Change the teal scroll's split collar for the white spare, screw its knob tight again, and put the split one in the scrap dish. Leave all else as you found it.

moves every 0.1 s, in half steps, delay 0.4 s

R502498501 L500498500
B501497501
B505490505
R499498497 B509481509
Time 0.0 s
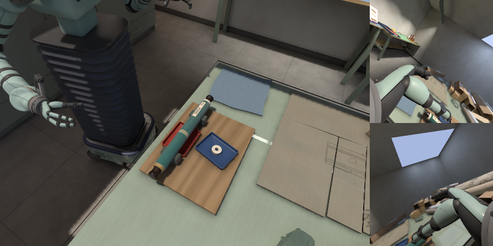C551 R416626356599513509513471405081t513490603i518589604m503590605e319613423 L492594476516512402402496483081t513510603i518411604m503411605e428631565

B514471513
B518463517
B522456521
B525450524
B527445526
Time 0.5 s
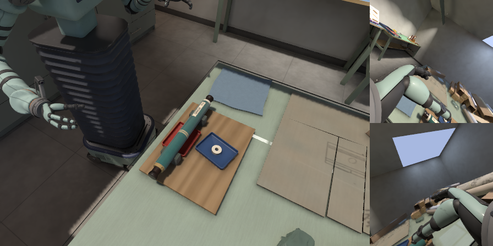C551 R419625352598513511515471405081t513490603i518589604m503590605e321613417 L493594474518512402402496481081t513510603i518411604m503411605e428631561

B528442527
B529441528
L503498499 B529442528
B528444526
B526447525
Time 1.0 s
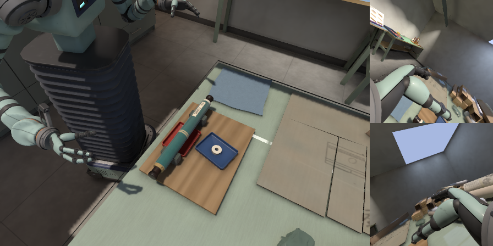C551 R437626324597513520523471407081t513490603i518589604m503590605e333613385 L500594452527512404404496473081t513510603i518411604m503411605e427631537

B524452523
B520459519
B516467516
B512475512
B508484507
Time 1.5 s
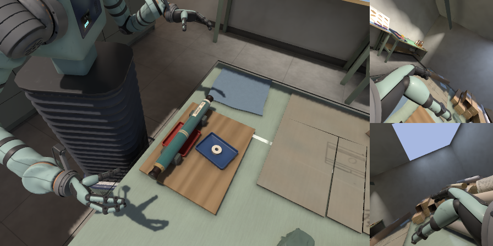C551 R461626296594513530533472410081t513490603i518589604m503590605e351613345 L511594429536513408407496463081t513510603i518411604m503411605e429631506

hold
hold
hold
hold
hold
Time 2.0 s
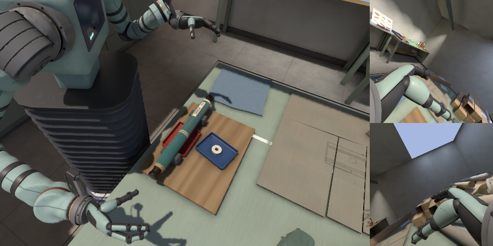C551 R474626284593513534537472411081t513490603i518589604m503590605e362613325 L517594420541513410409496459081t513510603i518411604m503411605e432631491

hold
hold
hold
hold
R500484503
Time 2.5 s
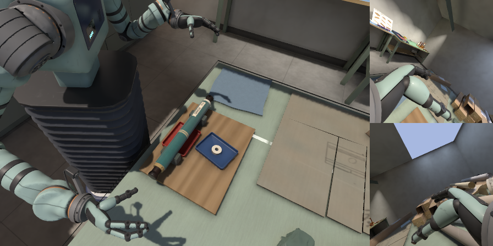C551 R473626285593513534537471411081t513490603i518589604m503590605e363613325 L516594421541512409409496459081t513510603i518411604m503411605e432631490

R499472502
R500472500
R500476500
R500484500
R502492501
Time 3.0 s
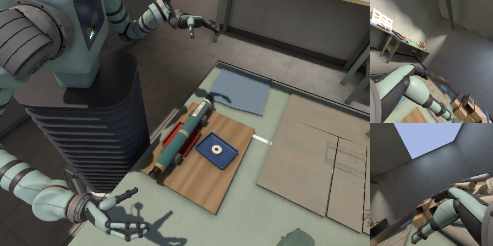C551 R473624285593513534537471411081t513490603i518589604m503590605e362613325 L516594421541512409409496459081t513510603i518411604m503411605e432631490

hold
hold
hold
hold
hold
R500496500
